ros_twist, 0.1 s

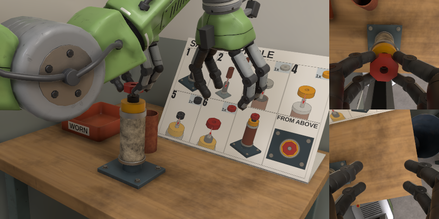R 536 -356 1096, 29 -10 -95, -33 -95 0, 60, tips 18 -38 147, 18 38 147, -18 38 147, -18 -38 147. L 572 -142 1064, 0 0 -100, -17 -99 0, 24, tips 19 20 145, 18 -20 146, -18 -20 146, -18 20 146. Camera -69 -513 1268, 86 40 -32, 43 -90 5

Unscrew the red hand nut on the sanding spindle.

right_twist: {linear: {x: 0.000, y: 0.000, z: 0.000}, angular: {x: 0.00, y: 0.00, z: 0.00}}
right_gripper: {position: 0.060}
right_thumb: {thumb_x: 0.000, thumb_y: 0.000, thumb_z: 0.000}
right_index: {index_x: 0.000, index_y: 0.000, index_z: 0.000}
right_middle: {middle_x: 0.000, middle_y: 0.000, middle_z: 0.000}
right_ring: {ring_x: 0.000, ring_y: 0.000, ring_z: 0.000}
left_twist: {linear: {x: -0.001, y: -0.003, z: 0.002}, angular: {x: 0.00, y: 0.00, z: 0.04}}
left_gripper: {position: 0.036}
left_thumb: {thumb_x: -0.005, thumb_y: 0.035, thumb_z: 0.005}
left_index: {index_x: 0.000, index_y: -0.040, index_z: 0.001}
left_middle: {middle_x: 0.000, middle_y: -0.040, middle_z: 0.001}
left_ring: {ring_x: 0.000, ring_y: 0.035, ring_z: 0.000}
